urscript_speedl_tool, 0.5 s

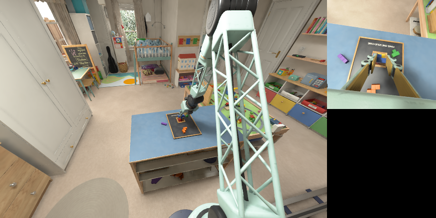R 194 712 823, -10 87 49, 98 0 20, 37. Camera 816, 0 62 79, 100 0 0

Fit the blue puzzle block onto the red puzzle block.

speedl(in_tool([-0.002, -0.001, 0.005, -0.01, 0.00, 0.00]), a=5)
rq_move(254)
